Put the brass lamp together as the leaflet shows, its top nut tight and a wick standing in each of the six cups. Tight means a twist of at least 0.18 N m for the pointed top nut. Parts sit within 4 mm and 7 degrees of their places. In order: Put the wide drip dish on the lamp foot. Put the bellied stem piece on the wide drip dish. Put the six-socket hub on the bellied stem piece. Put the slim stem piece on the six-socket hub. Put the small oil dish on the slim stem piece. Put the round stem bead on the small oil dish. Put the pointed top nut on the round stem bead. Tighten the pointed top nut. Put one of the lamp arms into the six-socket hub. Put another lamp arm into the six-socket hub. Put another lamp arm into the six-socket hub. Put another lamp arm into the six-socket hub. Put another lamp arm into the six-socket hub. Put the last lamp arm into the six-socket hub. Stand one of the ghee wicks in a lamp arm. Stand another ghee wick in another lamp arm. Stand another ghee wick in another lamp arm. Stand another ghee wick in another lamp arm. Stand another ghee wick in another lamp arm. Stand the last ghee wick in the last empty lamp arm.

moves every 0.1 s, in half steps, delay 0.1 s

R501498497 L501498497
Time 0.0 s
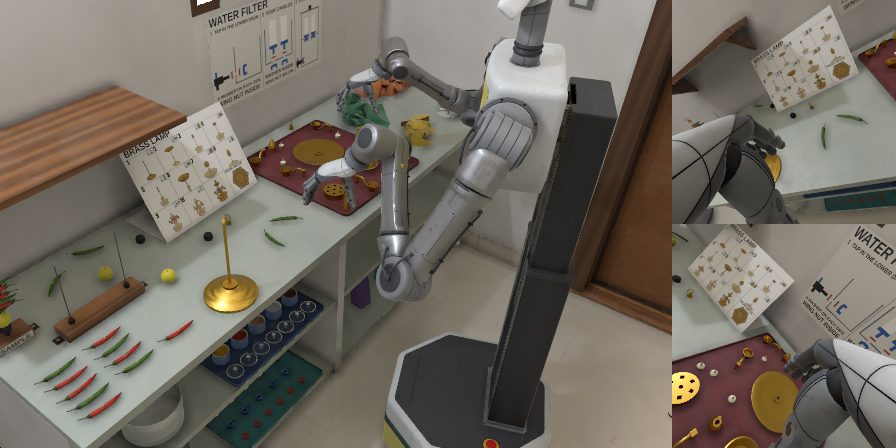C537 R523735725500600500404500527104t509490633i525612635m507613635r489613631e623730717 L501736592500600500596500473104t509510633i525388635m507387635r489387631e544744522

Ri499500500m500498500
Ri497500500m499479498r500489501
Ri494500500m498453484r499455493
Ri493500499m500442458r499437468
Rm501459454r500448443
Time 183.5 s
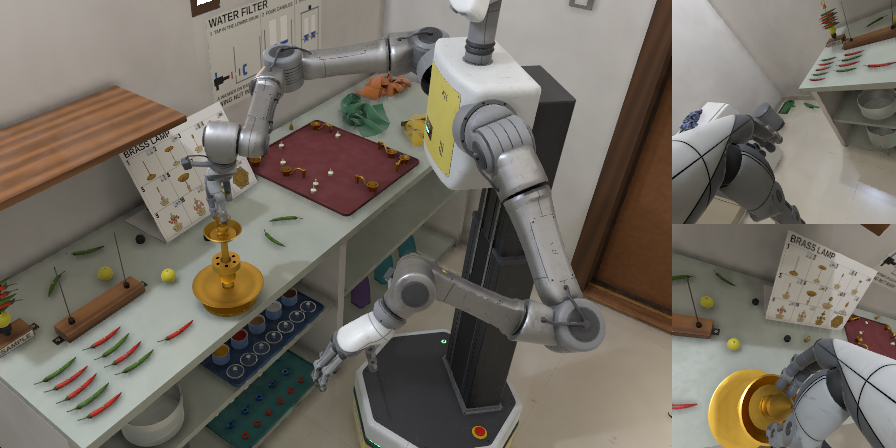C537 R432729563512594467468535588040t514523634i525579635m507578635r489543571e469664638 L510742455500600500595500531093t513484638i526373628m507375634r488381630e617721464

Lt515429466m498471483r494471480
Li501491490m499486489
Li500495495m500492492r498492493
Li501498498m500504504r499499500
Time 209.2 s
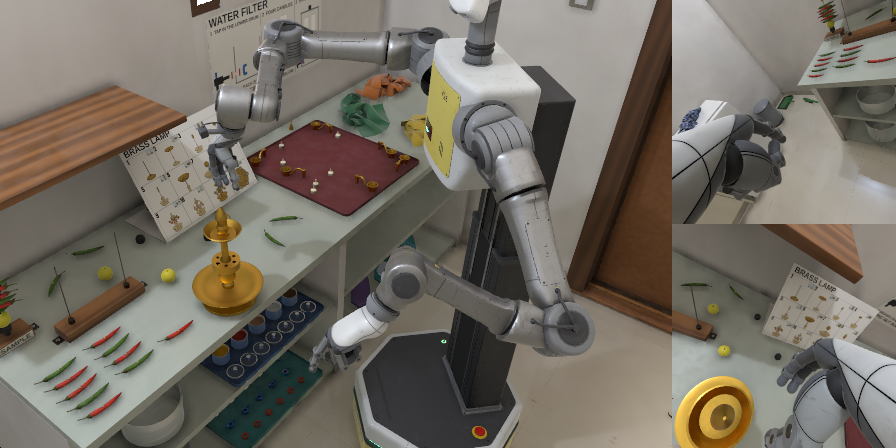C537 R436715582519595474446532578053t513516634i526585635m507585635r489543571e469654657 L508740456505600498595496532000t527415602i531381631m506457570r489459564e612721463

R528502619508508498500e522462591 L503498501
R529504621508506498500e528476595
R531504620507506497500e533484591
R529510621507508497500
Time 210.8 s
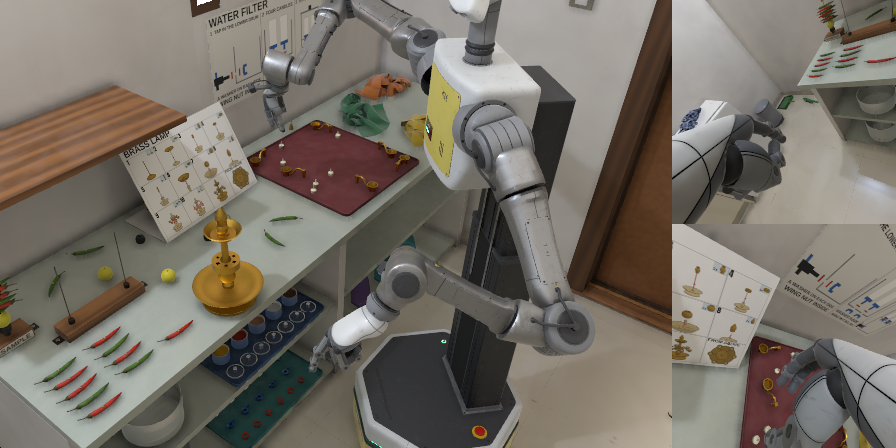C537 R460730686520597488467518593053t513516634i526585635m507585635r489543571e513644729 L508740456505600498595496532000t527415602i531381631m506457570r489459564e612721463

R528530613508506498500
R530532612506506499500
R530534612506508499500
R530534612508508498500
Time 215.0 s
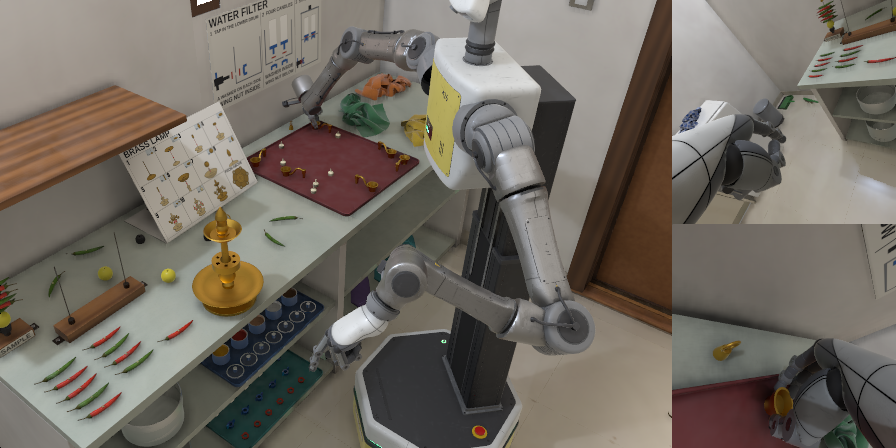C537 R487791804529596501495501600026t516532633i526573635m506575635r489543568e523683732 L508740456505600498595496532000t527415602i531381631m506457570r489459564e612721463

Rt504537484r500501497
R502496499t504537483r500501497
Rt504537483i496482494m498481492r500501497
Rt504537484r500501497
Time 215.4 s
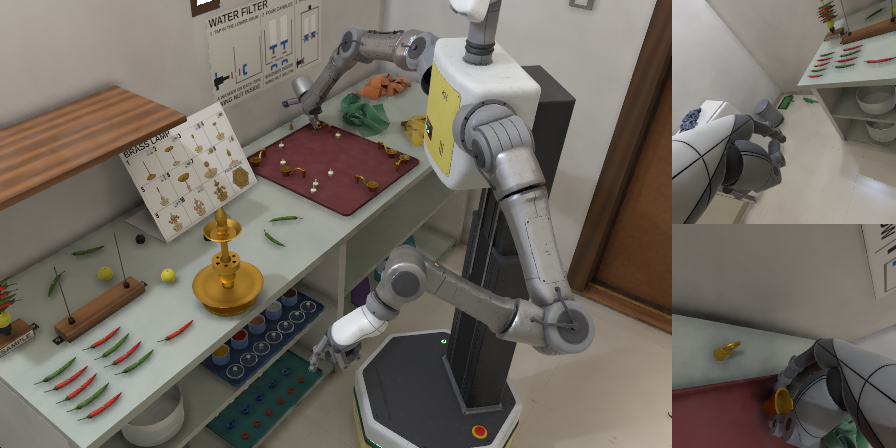C537 R487791804529596501495500600025t515531633i527572634m507574635r489544564e523683732 L508740456505600498595496532000t527415602i531381631m506457570r489459564e612721463

Rt504536484m499481492
Rt503536484r500501499
Rt503533486i498483495m501483493r500502499
Rt501526491i499487497m500486495
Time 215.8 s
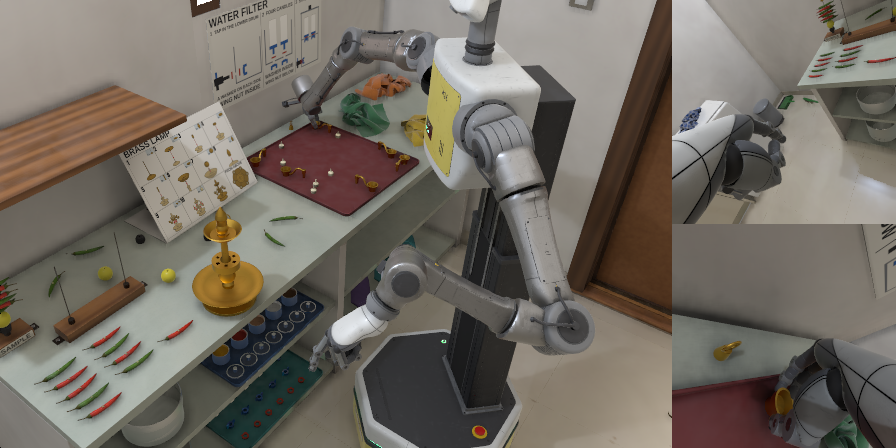C537 R487791804529596501495500600025t516532633i525572635m506574635r489545561e523683732 L508740456505600498595496532000t527415602i531381631m506457570r489459564e612721463

R504494498t501524492m500487496
Rt501524492i498488497
R502494499t501524492
Rt501523492i498489497m500488495
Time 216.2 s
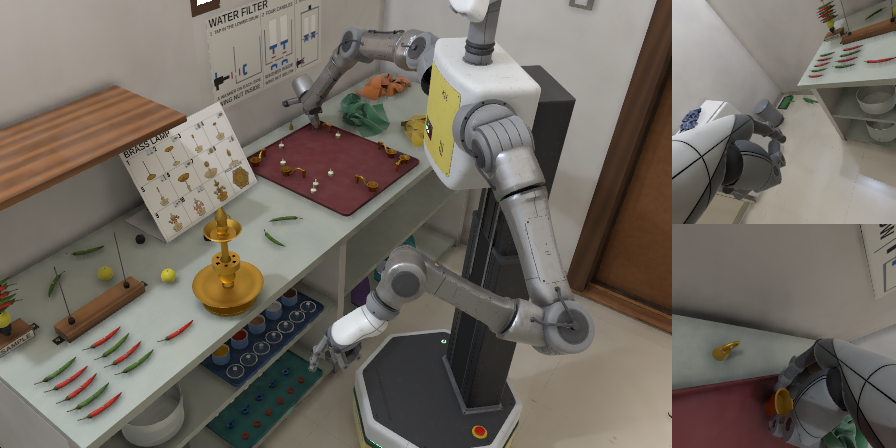C537 R487791804529596501495500600026t515531633i526572635m507574635r489547560e524683732 L508740456505600498595496532000t527415602i531381631m506457570r489459564e612721463

Rt501523492
R503484497t501523492
R502460495t501525491i498488496m500487495
R501442478502492499500t501528490i498486496m499485495
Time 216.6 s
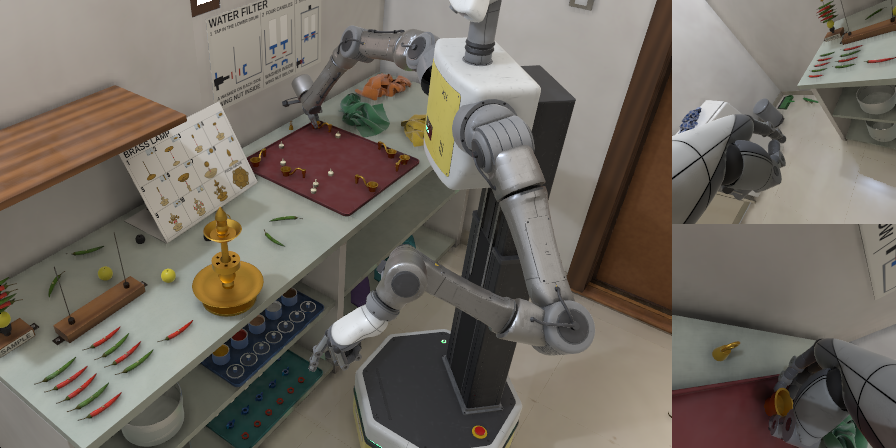C537 R487788804529596501495500600026t515531633i526572635m507574635r489547560e525678734 L508740456505600498595496532000t527415602i531381631m506457570r489459564e612721463

R497436446502480499500t502531488i498485495m499484494
R496444414500468500500t502535486i498483495m499482493
R493460389497460499500t503538483i497481494m500481492e534422517 Le497498499
R491472376497456497500t503538483e527440510
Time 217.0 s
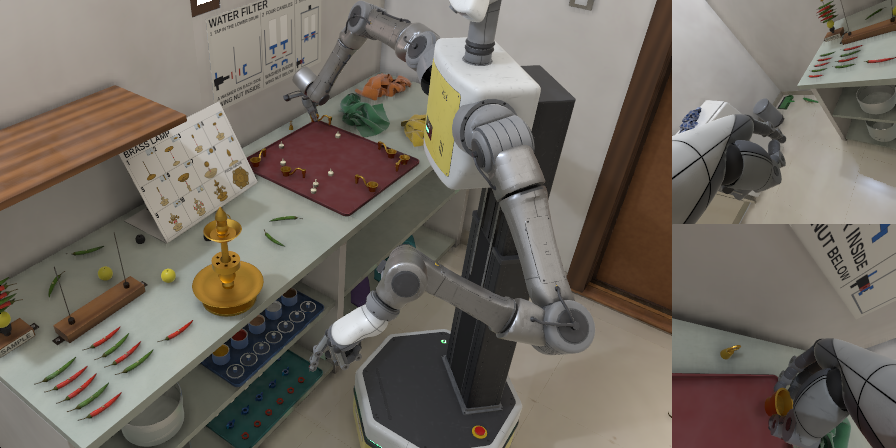C537 R486777794529595507481498598025t515531633i526572635m506574635r489547560e531663739 L508740456505600498595496532000t527415602i531381631m506457570r489459564e612721463

R492476374497454497500t502536484i497482494e523456507
R492478374497454499500t502534485i497483494m500482492
R492478372499454498500t502533486m499482493
R492480374498454496500t501533487i497484495m499483493
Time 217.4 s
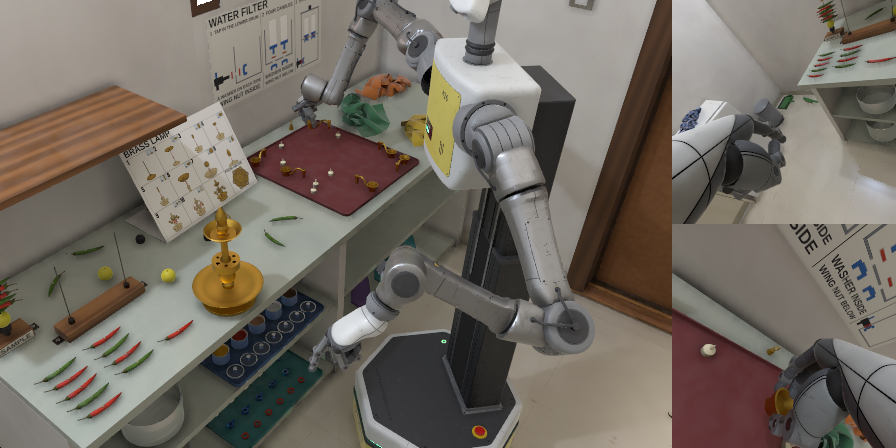C537 R483772767526595517449499586025t516532633i526572635m507574635r489547560e536652741 L508740456505600498595496532000t527415602i531381631m506457570r489459564e612721462

R492480374498454496500t501532487i498484495
R492480374499454498500t501532487
R492480372499454498500t501532487
R492482374499454498500t501531487e482506495
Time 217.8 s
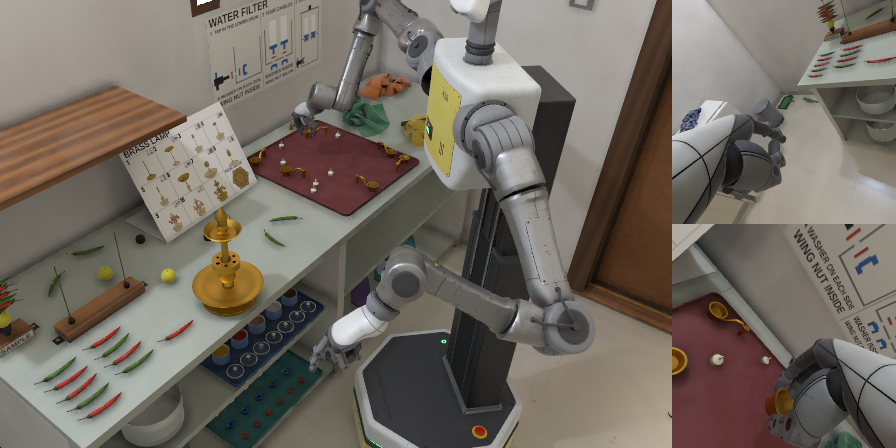C537 R481767740520594526422499563025t515531633i526572635m506574635r489547560e538650741 L508740456505600498595496532000t527415602i531381631m506457570r489459564e612721462

R493482375499454498500t501531488m500484494
R492482374499454498500t501531488i498485496
R492484374499454498500t500531488
R493484375500454500500t500530488
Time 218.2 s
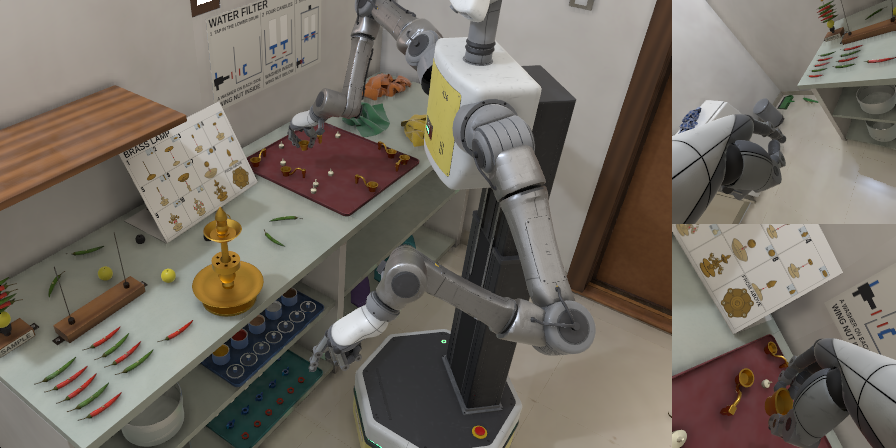C537 R479763713511594532405499532025t515531633i526572635m506574635r489547560e534653740 L508740456505600498595496532000t527415602i531381631m506457570r489459564e612721463

R493484375500454500500t500529489m500484494e458528484
R493484375502454499500t500528489i497486495m500485494
R491484376502452499500t500528489
R492486378500452500500t500528489
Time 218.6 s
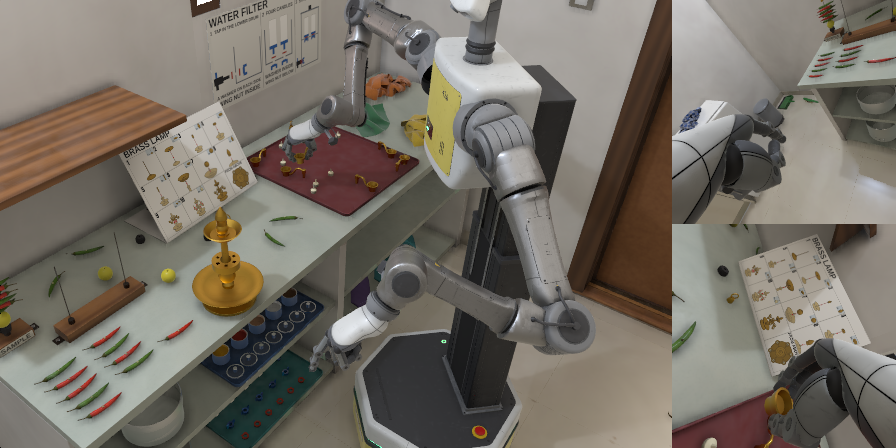C537 R477760685499594535400500498025t515531633i526572635m507574635r489547560e525660736 L508740456505600498595496532000t527415602i531381631m506457570r489459564e612721463

R494486377500454500500t500530488i498485495m500484493e439532464
R494486377500454500500t500533487i498484495m500483493e435528459
R492486378500454500500t501534486i497483495e435526455
R492486378500454500500t501534486e435524451
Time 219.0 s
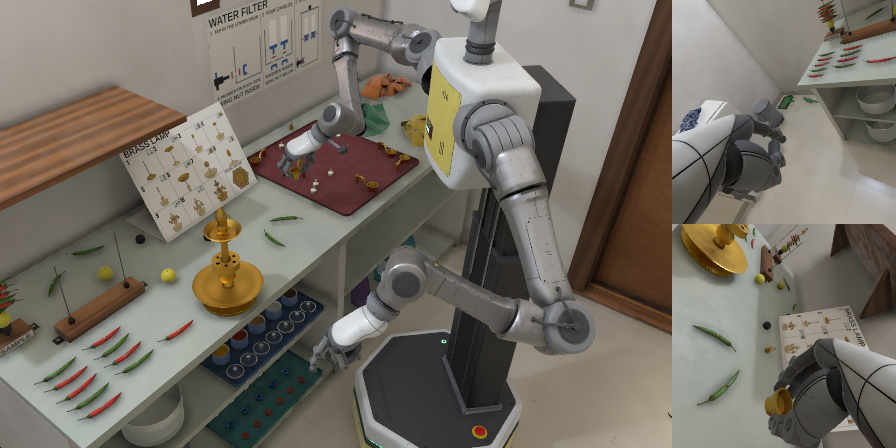C537 R474757658486593534407500462025t515531633i526572635m507574635r489547560e512668728 L508740456505600498595496532000t527415602i531381631m506457570r489459564e612721463

R492486378500454500500t501533486e434520442
R495488379500454500500t500533486e433516436
R493488380500454500500t500533486e436512433
R493490380500454500500t500532487i498484495e438506427
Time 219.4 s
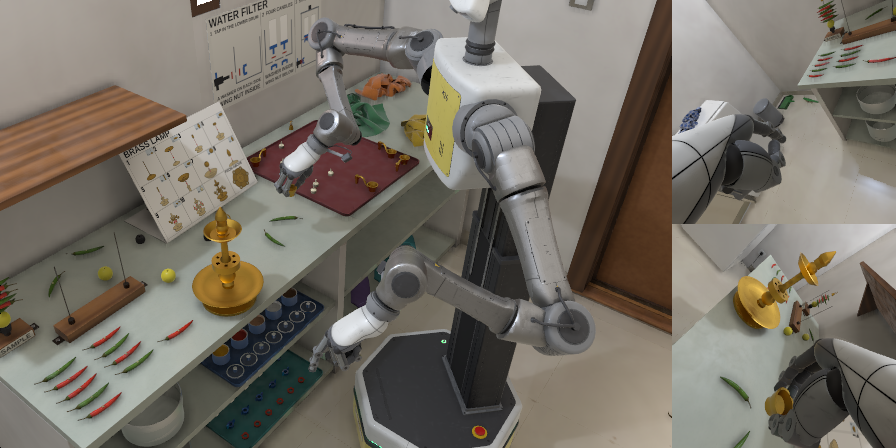C537 R472755630475593528426500433025t516531633i526572635m507574635r489547560e497673715 L508740456505600498595496532000t527415602i531381631m506457570r489459564e612721462

R491490381498454501500t500532487e441498424
R491490381498454501500t500532487e443492420
R492490383499454503500t500532487e446486417
R492490383499454503500t500532487
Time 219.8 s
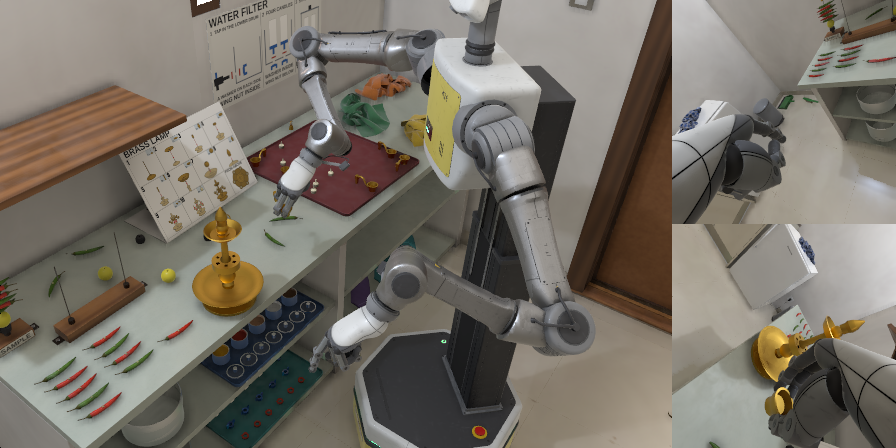C537 R470753603467593518454501411025t515531633i526572635m508574635r489547560e484674698 L508740456505600498595496532000t527415602i531381631m506457570r489459564e612721463

R491492381498452501500t500532487
R491492381498452501500t500531487
R489494382498454501500t500531487e465474406
R483496391498456501500t500531487e472470405
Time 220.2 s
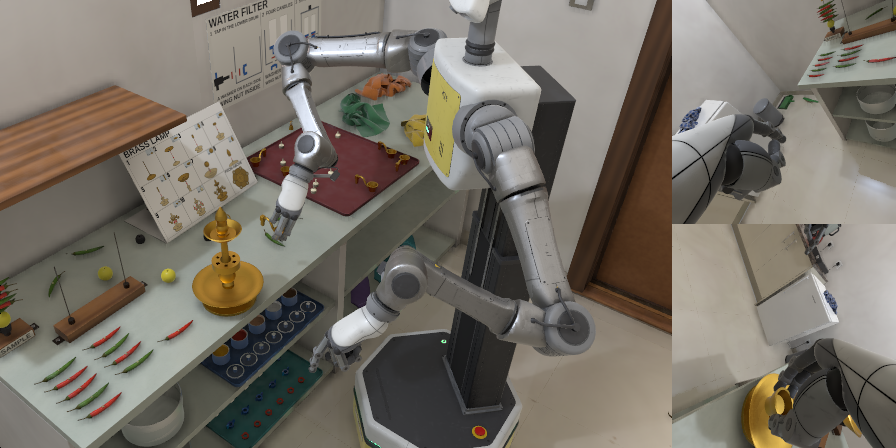C537 R467752572461592504493501400025t515531633i526572635m508574635r489547560e472668671 L508740455505600498595496532000t527415602i531381631m506457570r489459564e612721463

R472498405498460501500t500531487i497485495e479470413
R457502440497472499500t500531487e488476441
R445508486497486499500t500531487e496490478
R449514513t500532487i498484495e500502500
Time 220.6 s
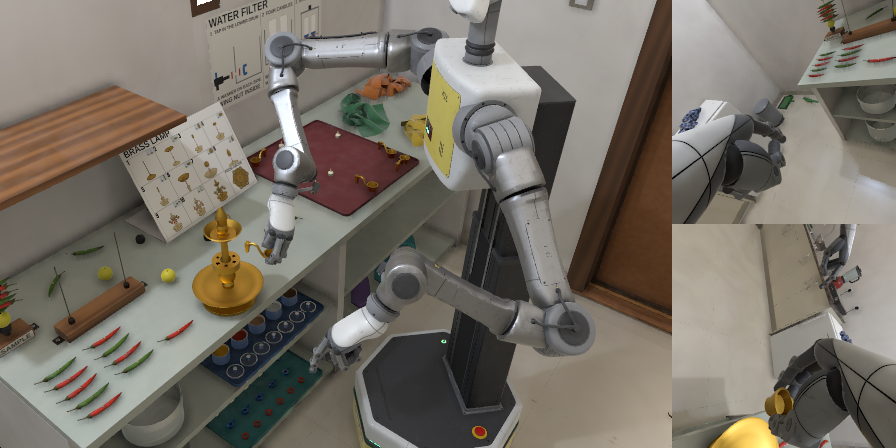C537 R461753554461592494518502402025t515531633i526572635m508574635r489547560e469663659 L508740455505600498595496532000t527415602i531381631m506457570r489459564e612721463

R468522517t500532487
R487520510t500532487
R497508503t500532487
Rt500532487
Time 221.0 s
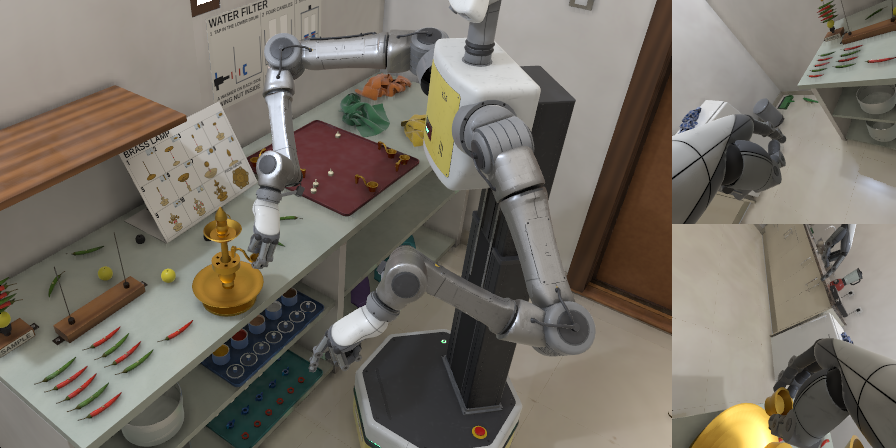C537 R454757556461592493520500402025t515531633i527572635m508574635r489547560e470665659 L508740456505600498595496532000t527415602i531381631m506457570r489459564e612721463

Rt500532487i497485495
Rt500531487
Rt500531488
Rt500531487
